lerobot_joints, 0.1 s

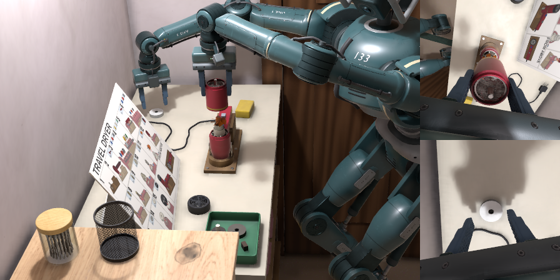R joints 101 34 -121 44 -66 80 97, 612 -380 46, 0 -1 -100, -100 2 0, 60. L joints 117 1 -97 59 -63 98 127, 499 -31 237, 0 -1 -100, 93 -36 1, 57. Torso joints 277. Base. Camera 914 1492 1077, -21 -82 -53, -96 29 -7
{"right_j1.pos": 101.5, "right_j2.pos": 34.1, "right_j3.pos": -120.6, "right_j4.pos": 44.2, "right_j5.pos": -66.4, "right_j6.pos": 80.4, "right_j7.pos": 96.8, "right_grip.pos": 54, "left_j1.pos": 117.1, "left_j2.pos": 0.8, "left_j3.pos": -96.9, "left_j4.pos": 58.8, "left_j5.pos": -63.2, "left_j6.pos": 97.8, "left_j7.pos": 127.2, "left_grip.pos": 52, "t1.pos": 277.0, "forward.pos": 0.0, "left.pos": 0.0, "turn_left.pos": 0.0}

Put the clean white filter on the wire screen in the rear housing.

{"right_j1.pos": 100.2, "right_j2.pos": 33.9, "right_j3.pos": -120.4, "right_j4.pos": 43.7, "right_j5.pos": -66.2, "right_j6.pos": 79.9, "right_j7.pos": 96.4, "right_grip.pos": 54, "left_j1.pos": 116.3, "left_j2.pos": 1.7, "left_j3.pos": -97.3, "left_j4.pos": 60.7, "left_j5.pos": -63.7, "left_j6.pos": 96.5, "left_j7.pos": 127.8, "left_grip.pos": 43, "t1.pos": 277.0, "forward.pos": -0.1, "left.pos": 0.0, "turn_left.pos": 0.0}
